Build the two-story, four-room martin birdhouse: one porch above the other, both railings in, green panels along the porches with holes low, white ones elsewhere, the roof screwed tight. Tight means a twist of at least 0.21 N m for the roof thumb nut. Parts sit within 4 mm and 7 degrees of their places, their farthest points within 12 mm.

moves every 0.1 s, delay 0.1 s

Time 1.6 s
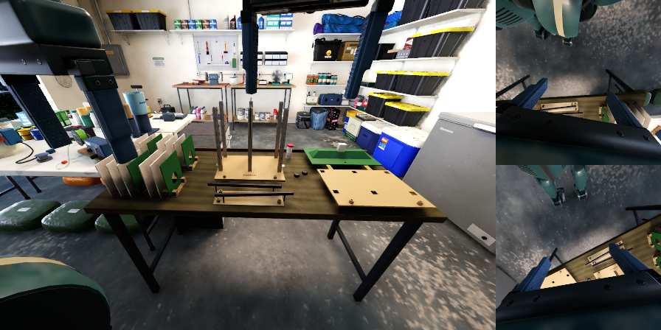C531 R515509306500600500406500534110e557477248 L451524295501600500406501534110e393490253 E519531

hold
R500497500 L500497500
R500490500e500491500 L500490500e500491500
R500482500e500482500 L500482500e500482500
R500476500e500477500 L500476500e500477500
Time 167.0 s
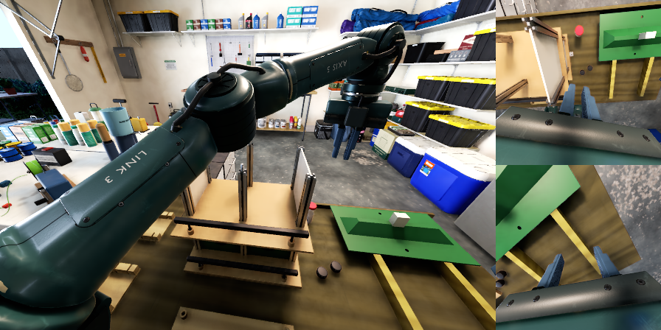C531 R656608295500600500585500448057e630542226 L556549338500600499590499457014e491515307 E519531

hold
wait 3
L488500502501499499506
L474500505503499499500
L457500508505498498500
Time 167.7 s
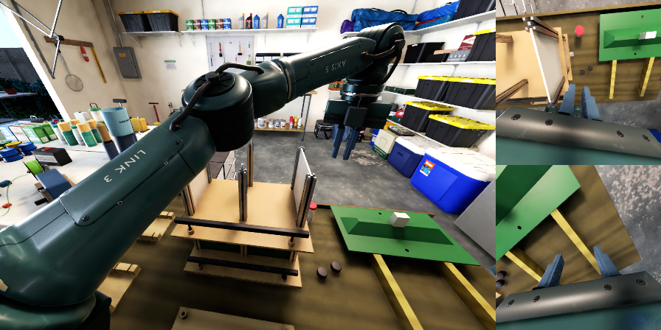C531 R656608295500600500585500448057e630542226 L553549338501600501591499458020e482514312 E519531

L448500509506498497500
L444500509506498497500
L444500508505498498500
L444500509506498498500
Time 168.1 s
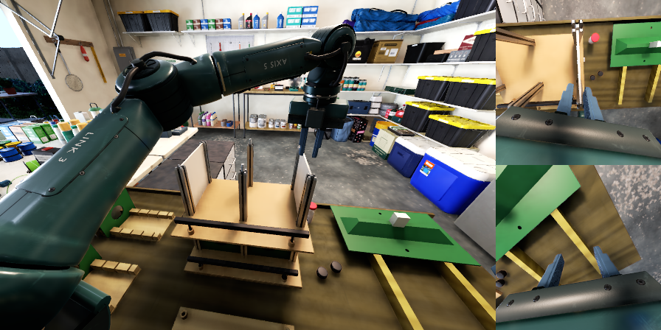C531 R656608295500600500585500448057e630542226 L532549342505599510592499461020e455511320 E519531

L444501509506497498500
L444501509506497498500
L444500509506498498500
L443500510506498498500
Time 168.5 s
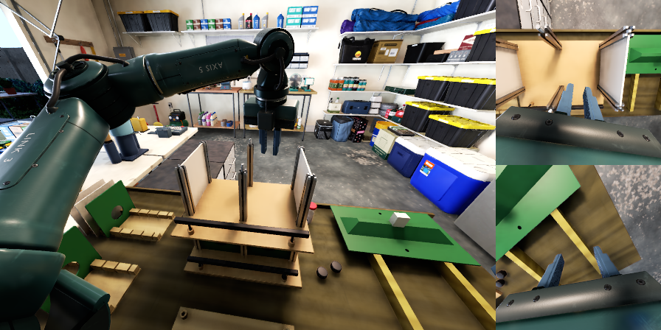C531 R656608295500600500585500448057e630542226 L508549347508598519593499464020e429513319 E519531

L443500510506497498500
L444500510506497498500e449510481
L444499510506498498500
L444500509506498498500
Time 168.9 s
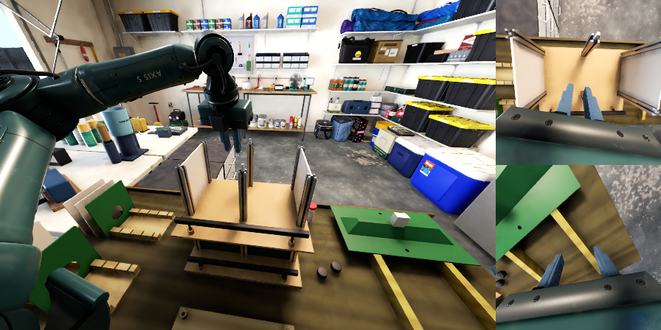C531 R656608295500600500585500448057e630542226 L484549351511595529595499468020e407518312 E519531

L443500510506497499500
L444500510506497499500
L444501510507497498500
L444505509507498498500
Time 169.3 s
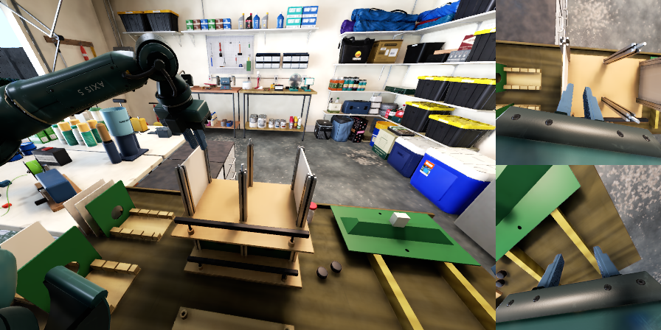C531 R656608295500600500585500448057e630542226 L461549355512592538596499471020e390528301 E519531

L444510509506498499500
L446516509506497499500
L448520510506497499500
L449523509506498499500
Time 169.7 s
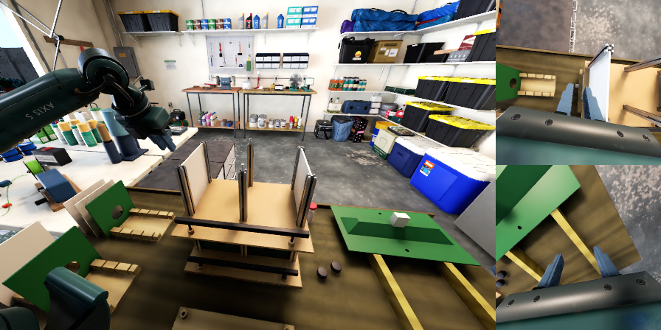C531 R656608295500600500585500448057e630542226 L437554360513587547597499475020e378540287 E519531

L449524509506498499500
L449525508506497499500
L449524508506497499500e490521467
L449524509506498499500e493521471
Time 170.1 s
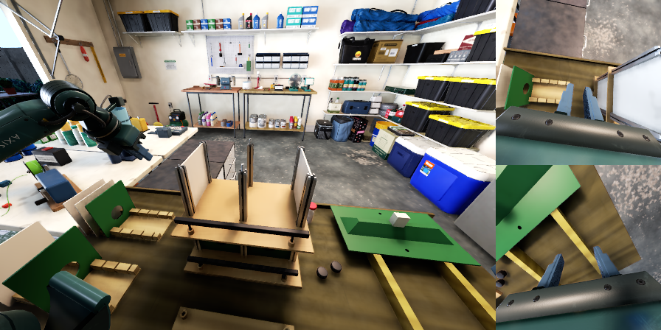C531 R656608295500600500585500448057e630542226 L416564363513583555598500478020e372549273 E519531

L449524509506498498500
L449524509506497499500
L449524508506497499500
L449524508507498499500e499511483
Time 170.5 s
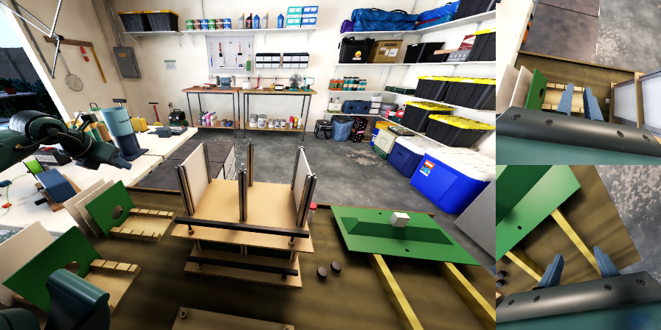C531 R656608295500600500585500448057e630542226 L394574367512578562598499481020e370555263 E519531

L448524508507498499500e500511487
L449524509506497499500e500507492
L450524508506497499500e500505497
L452523508506498500500e501506500
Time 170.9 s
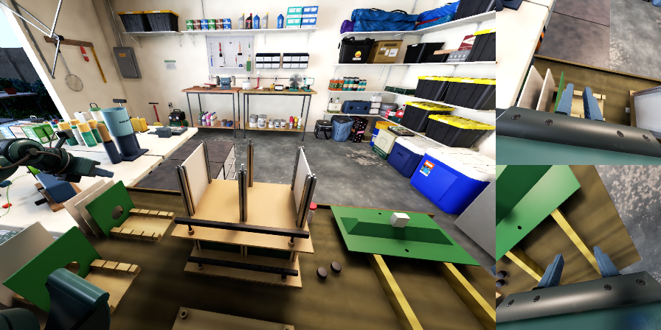C531 R656608295500600500585500448057e630542226 L373584371512571569599499484020e370558259 E519531

L457521507506498500500
L473522504
L488522502501499500500
L497514501
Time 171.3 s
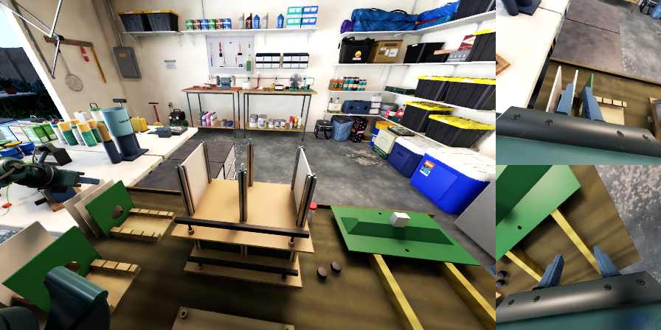C531 R656608295500600500585500448057e631542226 L358594373511567574599499486020e371559260 E519531

hold
hold
hold
hold
L500508499500500500496
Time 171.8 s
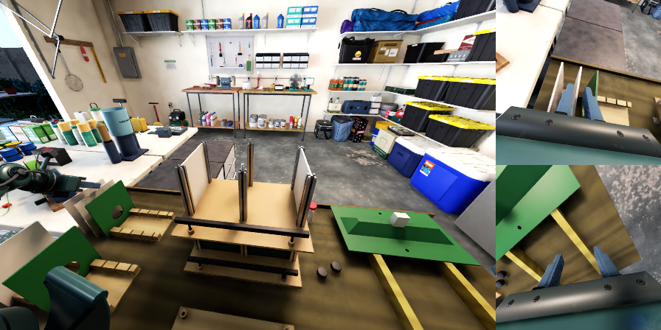C531 R656608295500600500585500448057e630542226 L357596374510567574599499487020e370559260 E519531

L500517499
L500521499
L500517499e501506500
L500510499
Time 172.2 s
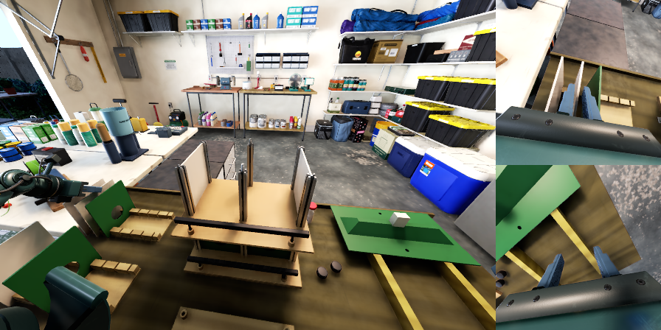C531 R656608295500600500585500448057e630542226 L357603373510567574599500487016e371560260 E519531

hold
hold
L500500500500500500484
hold
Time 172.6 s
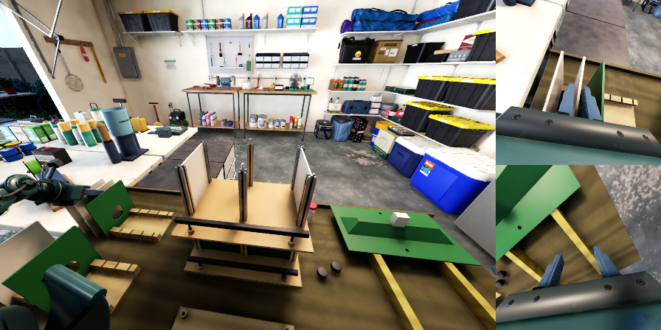C531 R656608295500600500585500448057e630542226 L357604373510567574599500487016e371561260 E519531

hold
hold
hold
hold
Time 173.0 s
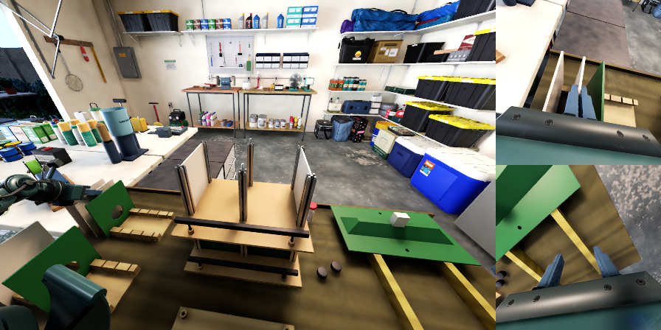C531 R656608295500600500585500448057e630542226 L357604373510567574599500487003e371561260 E519531

L500491500
L500482500
L501470500
L502461501
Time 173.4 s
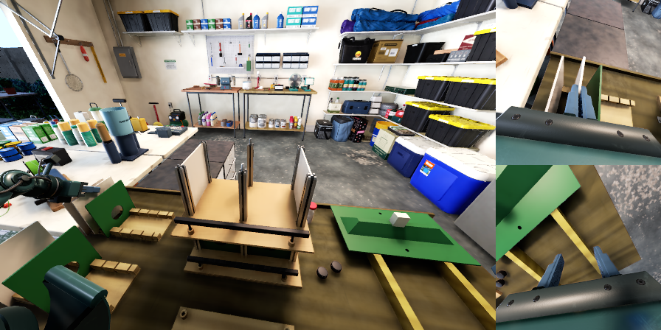C531 R656608295500600500585500448057e630542226 L357597373510567574599499487003e370560259 E519531

L504452501500501500500e500496502
L506447500e500496505
L508444500501502500500e500494507
L511445500500503500500e500490510
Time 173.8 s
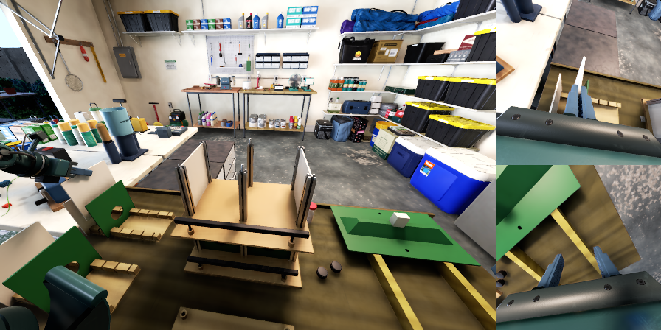C531 R656608295500600500585500448057e630542226 L360576373512567574599499485003e370558261 E519531

L517446501500505500500e501491514
L524450501500506500500
L533455502501509500500
L541462502500511500500
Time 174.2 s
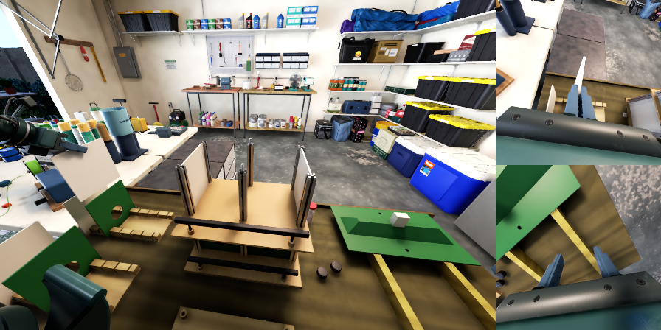C531 R656608295500600500585500448057e630542226 L369555373518566572597500476003e371553267 E519531

L547467501500513500500
L551470501500513500500
L551471501500514499500
L551472501500514499500
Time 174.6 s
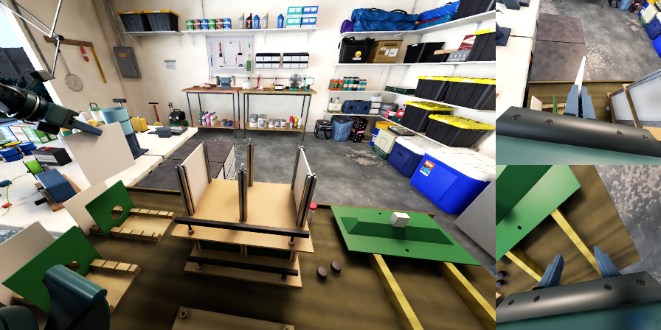C531 R656608295500600500585500448057e630542226 L390542373532567568591499458003e372548274 E519531

L551472500500514500500
L551471500500513500500
L551471500500513500500
L550471500500514500500
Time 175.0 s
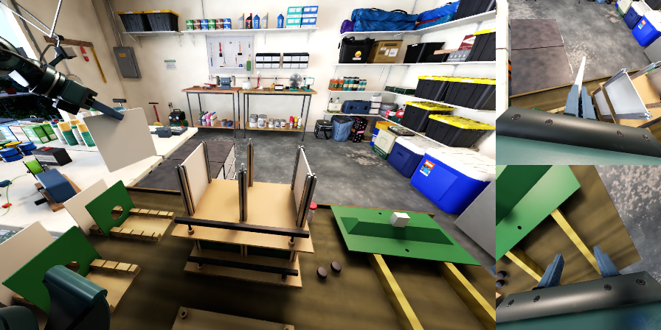C531 R656608295500600500585500448057e630542226 L411530373544567560581499441003e376541283 E519531

L550471500500514500500e514476522
L550471500500514500500
L550472500501513500500
L552476500500514500500
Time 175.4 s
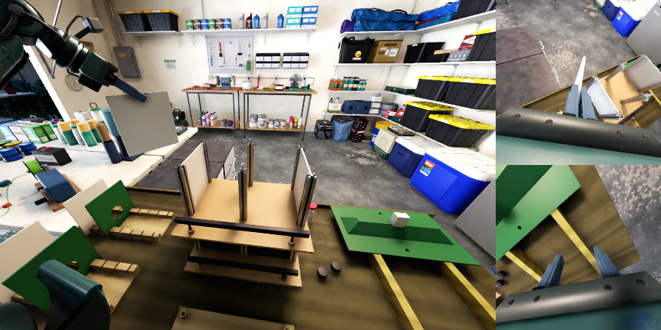C531 R656608295500600500585500448057e630542226 L433518373555567550567500426003e383531293 E519531

L553479500500514499500
L555483500500515499500
L556487499501515500500
L557491499500515500500
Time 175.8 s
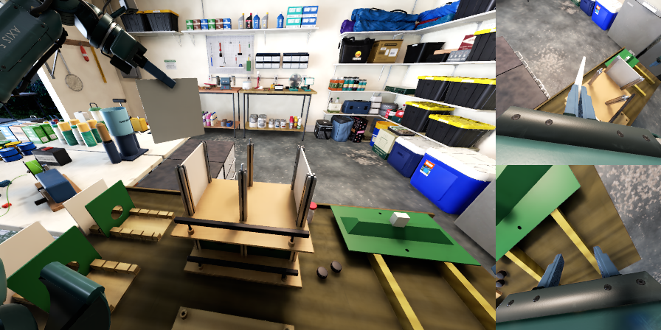C531 R656608295500600500585500448057e630542226 L456510372565567537550499413003e393523302 E519531

L557493499500515500500
L557494499500516500500e532485520
L556495499500516500500e534486518
L556496499500515499500
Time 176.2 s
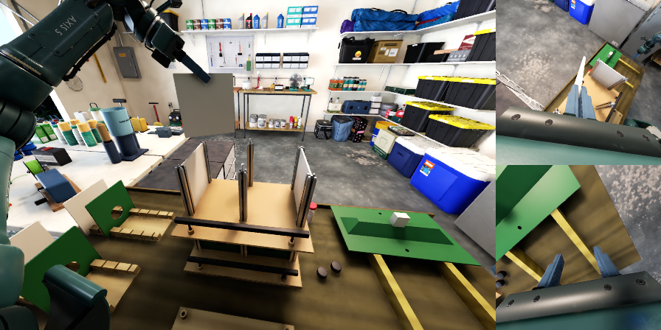C531 R656608295500600500585500448057e630542226 L480508372571567521529499404003e407517311 E519531

L557499499500515500500
L557500499501516500500
L556500499501516500500
L555500499500515499500
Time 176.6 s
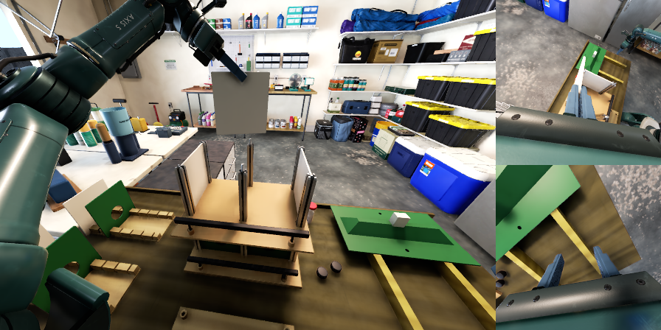C531 R656608295500600500585500448057e630542226 L503508371574567504506500400003e426513318 E519531

L553500499500514500500
L547500499500513500500
L532506499500509500500
L517511500500504500500
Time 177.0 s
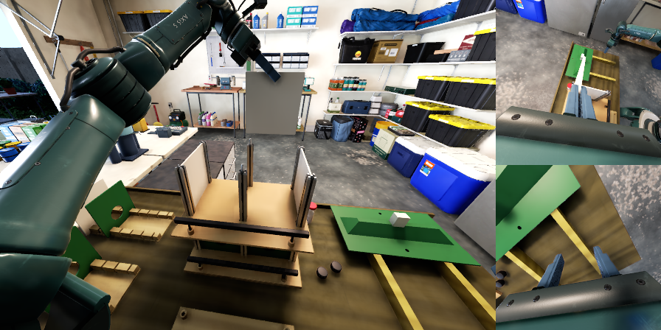C531 R656608295500600500585500448057e630542226 L522509370574567490488499401003e449511320 E519531

L504508501
hold
L500500500
hold
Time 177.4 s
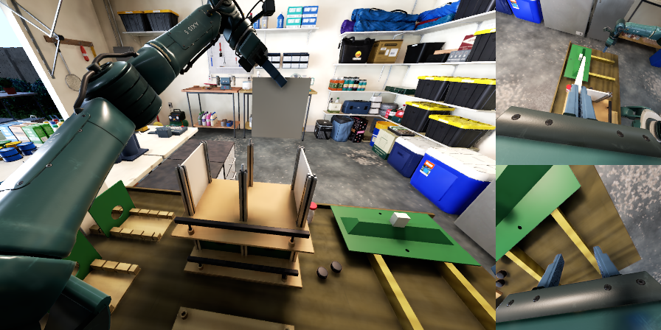C531 R656608295500600500585500448057e630542226 L524511371574567490487499401003e450512321 E519531

hold
hold
L500502500500501499500
L501505500
L501508501
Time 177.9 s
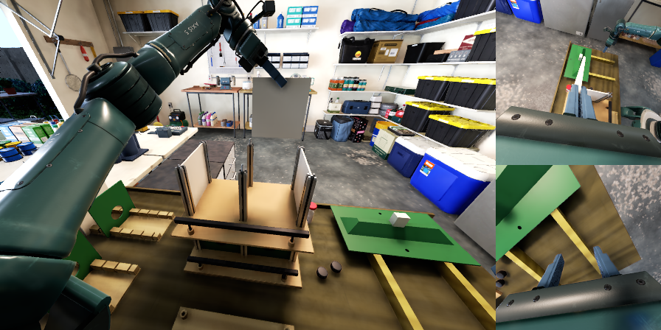C531 R656608295500600500585500448057e630542226 L524512371574566489486499401003e449513321 E519531

L500510500
L500511500
L499512500
L500513500
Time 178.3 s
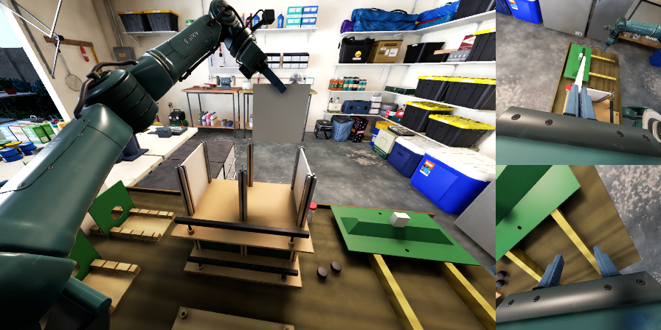C531 R656608295500600500585500448057e630542226 L524516371574566489486499401003e446516323 E519531

L500512500
L500507500
L500503500
hold
